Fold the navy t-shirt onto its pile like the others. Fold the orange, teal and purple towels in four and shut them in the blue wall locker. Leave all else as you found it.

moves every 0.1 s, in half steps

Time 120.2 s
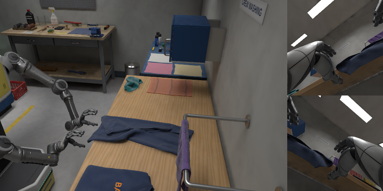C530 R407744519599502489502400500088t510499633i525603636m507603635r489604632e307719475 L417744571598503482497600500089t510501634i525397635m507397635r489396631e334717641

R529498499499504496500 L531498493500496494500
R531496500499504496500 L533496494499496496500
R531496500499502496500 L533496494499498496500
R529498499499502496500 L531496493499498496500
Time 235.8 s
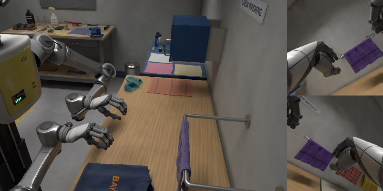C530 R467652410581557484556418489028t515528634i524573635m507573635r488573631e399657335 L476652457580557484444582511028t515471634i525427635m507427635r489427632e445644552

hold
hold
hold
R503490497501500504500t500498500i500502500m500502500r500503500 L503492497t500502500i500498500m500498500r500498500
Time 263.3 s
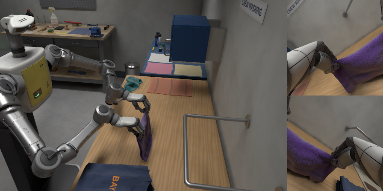C530 R497699477549587493586450487000t517543634i529555636m506557636r488551629e401680411 L505699530549587493414550513000t517458634i520440637m506443635r488449629e435666622

R462526505498500493500t503527488 L462526505500500494500t503473488
R462524505498500491500t503527488 L462524505498500491500t503473488
R461522507499500489500t503528488i492482493m500489495 L462522505499500489500t503473488
R461522507499500489500t503528488 L459522506499500489500t503473488
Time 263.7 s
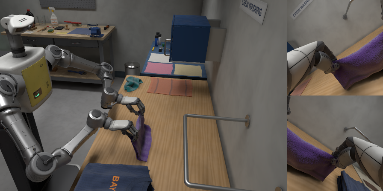C530 R489704478555583492582444488000t517543634i525557636m506557636r488551629e395686411 L497704531555583492418555512000t517458634i520440637m506443635r488449629e430673625

R462522505498500491500t503528488i493481492e474520498 L462522505499500489500t503473488e482522508
R462522505498500491500t503528487i497479491e476518496 L464524505498500491500t503473488
R464524505499500489500t503528487e473520499 L464524505500500490500t503473488
R464526505499500489500t503528487e471522501 L464524505499500489500t503473488
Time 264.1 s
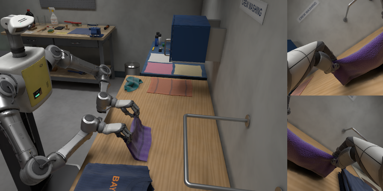C530 R482709479561579491578438489000t517542634i524557636m506557637r488551629e388691410 L490709532561579491422562511000t517458634i520440637m506443635r488449629e425678627

R464526505499500489500t503528487 L464526505499500489500t503473488
R464528505499500489500t503528487 L466528506499500489500t503474488
R468528504499500489500t503528488 L466528504499500489500t503474488
R468530504499500487500t503528488 L466530504499500489500t503474488
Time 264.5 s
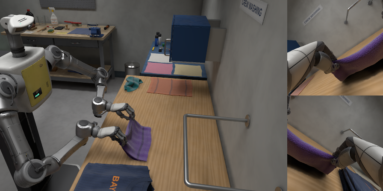C530 R475715480567573490573432489000t517542634i524557637m506557637r488551629e381696411 L483715534567574490427568511000t517458634i520440637m506443635r488449629e419684628

R466530504499500487500t503528488 L466530504499502487500t503474488
R466528506499500489500t503528488m500489494e477514500 L466528504499500487500t503474488e481520501
R466528506499500489500t503528487 L466528506499500489500t503474488
R466530504499500489500t503528487 L466528506499500489500t503474488
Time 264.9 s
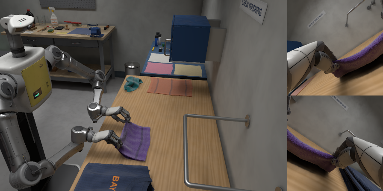C530 R468721481573567489567426490000t517543634i524557637m507557637r488551629e375700411 L476721535573567490433574510000t517458633i520440637m506443635r488449629e414689628

R466530504499500487500t503528488 L466530504497500487500t503474488
R466528506499500487500t503528488 L466530504497500487500t503474488
R468528504497500489500t503528488 L468528504499500489500t503474488
R470530503499500489500t503528488 L470530505499500489500t503474488
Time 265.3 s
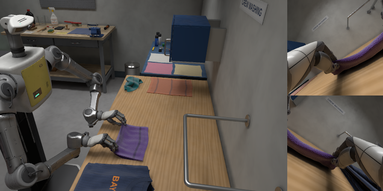C530 R462727482579560488560420491000t517543634i524557637m507557637r488551629e370703412 L469727535579560488440580509000t517458633i520439637m506443635r488449629e409694628

R472530503499500489500t503528488e488508505 L472530503499500489500t503474488e487514493
R477528502498500491500t503528488 L476528504500500492500t503474488
R483520502t503528488 L485520502499500496500t503474488
R489514501500500498500t503528488 L489512501t503474488
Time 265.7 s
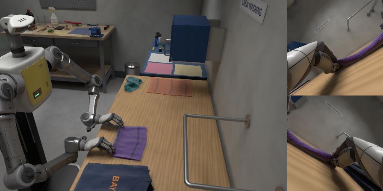C530 R457733483582556488556417492000t517543634i524558637m507557637r488551629e367705414 L466733536582556488444583508000t517457633i520439637m506443635r488449629e406697626

R494506500t503528488 L494506500t503474488
Rt503528488 Lt503474488
Rt503528488 Lt503474488
Rt503528488 L498498501500500498500t503474488
Rt503528487 Lt503474488
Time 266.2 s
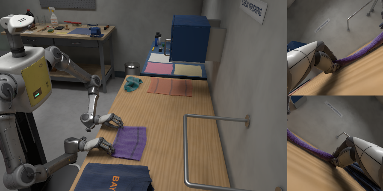C530 R457733483582556488555417492000t517544634i524558637m507557637r488551629e366705414 L465733536582556488445583508000t517457633i520439637m506443635r488449629e405697626

Rt503528487 Lt503474488
Rt503528487 Lt503474488
Rt503528487 Lt503474488
Rt503528487 Lt503474488
R500498500t503528487 Lt503474488
Rt503528487 Lt503474488
Rt503528487 Lt503474488
Rt503528487 Lt503474488
Rt503528487 Lt503474488
Rt503526488i497479491m499489494r500501501 Lt503475489r500499500
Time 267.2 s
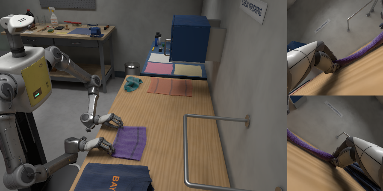C530 R457733483582556488555417492000t517544634i524558637m507557637r488551629e367705414 L465733536582556488445583508000t517457633i520439637m506443635r488449629e405697626

Rt501514493i499489495m499497496r500508502 L498496500t501487494i502513495m500501498r500492502
R498496500t499495499i501507500m499509498r500515502 Lt499504499i504496498m500492500r500485502
Rt497485500i500510498m500514499r500517501 L500494500t498514501i503487500m500485500r500482501
R500494500t497483501i499513498m500514499 L500494500t497516501i502484499m500486500r500488500
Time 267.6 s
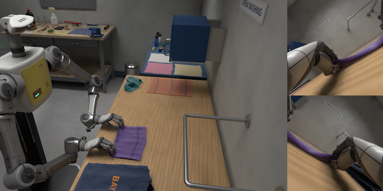C530 R457733483582556488555417492015t516535634i525565636m506568635r488567631e367705414 L465733536582556488445583508018t516465634i524432636m506431635r488433631e405697626

Ri500512499r500509500 L498494500i501489499r500490500
R498494501t499496500i500507500m500504500 Lt499504500i501497499m500497500
L498496500i500501500
R498496500t500498500 L498496500
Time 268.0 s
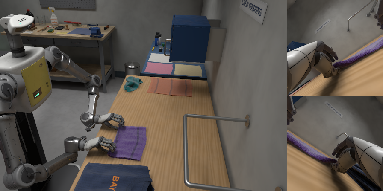C530 R457732483582556488555417492030t515528634i524574635m506574635r488574631e367705414 L465732536582556488445583508031t515472634i525426635m507426635r488426631e405697626

Rt500499500i500499500 L498494500
R498494500
hold
hold
hold
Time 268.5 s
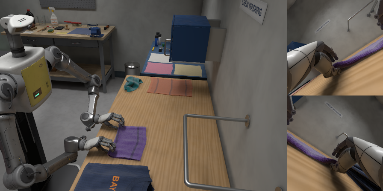C530 R457731483582556488555417492030t515527634i524573635m507574635r488574631e367705414 L465731536582556488445583508031t515473634i525426635m507426635r488426631e405697627

R487498501 L487496503
R474494504 L474492506
R459486506 L459486506
R453478507500500502500e484500492 L455478505500500502500e491500512
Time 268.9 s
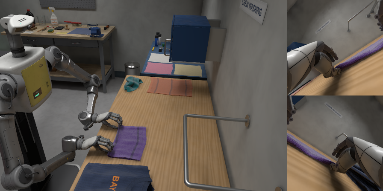C530 R453730484582556488555417492030t515527634i524573635m507574635r488574631e364706413 L460730537582556488445583508031t515473634i525426635m507426635r488426631e403698628

R472462503501500513500 L472462503502500515500e502488515
R496448499504500526500 L496448499504500526500e514478518
R509436496506500533500 L507436496504500532500e523474514
R511430497506500534500 L511430497506500534500e531472508
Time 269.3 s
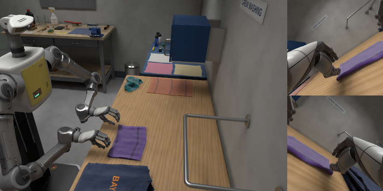C530 R450721484572569490568428490030t515527634i524573635m507574635r488574631e364704410 L458720537572569489432573510031t515473634i525426635m506426635r488426631e405694632

R517428496504500534500 L517430498506500534500e539468501
R523432498504500534500t500501500 L524432496506500534500e547464493
R530436497504500532500 L530436497504500532500e550460490
R530444497503500530500 L530444497505500528500e549460487
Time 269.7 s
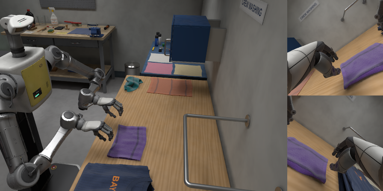C530 R454707483552585493584447488030t515528634i524573635m507574635r488574631e375700411 L462707537552585492416552512031t515473634i525426635m506426635r488426631e414686631

R523458500503502521500 L523458498503500521500e538468487
R515472500503502513500 L513472497501500513500e525478490
R504486499 L504486499501500504500
hold
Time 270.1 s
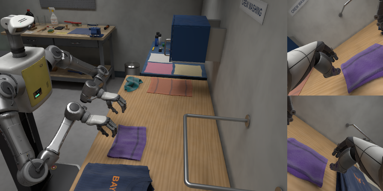C530 R458701483542591494590458486029t515528634i524573635m507574635r488574631e383697413 L465701536542591494410542514031t515473634i525426635m506426635r488426631e420681630

R498498500 L498498500
hold
hold
B500504500
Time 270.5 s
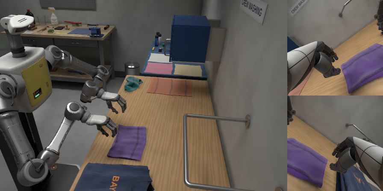C530 R458701483542591494590458486029t515528634i524573635m507574635r488574631e383697413 L466701536542591494410542514031t515473634i525426635m506426635r488426631e420681630

B499511500
B498520500
B496528499
B496536499
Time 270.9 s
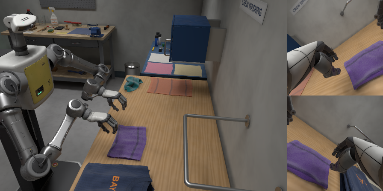C530 R458701492542591494589458486029t515528634i524573635m507574635r488574631e383697420 L466701545542591494411542514031t515473634i525426635m506426635r488426631e421681637

B495543499
B494549499
B494554499
B494560499
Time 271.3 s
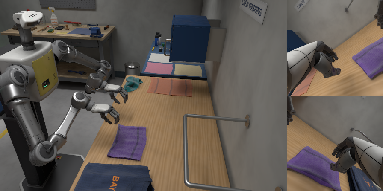C530 R458701513542591494589457486029t515528634i524573635m507574635r488574631e383697441 L466701567542590494411543514031t515473634i525426635m506426635r488426631e422681658

B493564499
B492567499
B492569499
B492571499
